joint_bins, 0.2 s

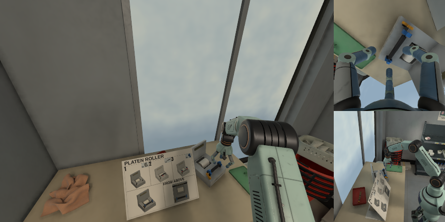R joints 30 40 79 2 56 -52, 516 -294 1008, 1 -1 -100, 94 35 1, 69, tips 0 -42 146, 37 21 146, -37 21 147. Torso joints 322. Base. Camera 58 187 1609, 89 -23 -39, -25 -97 0

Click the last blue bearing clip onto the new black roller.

126 104 159 128 121 130 125 128 128 128 128 128 128 128 128 128 128 128 128 128
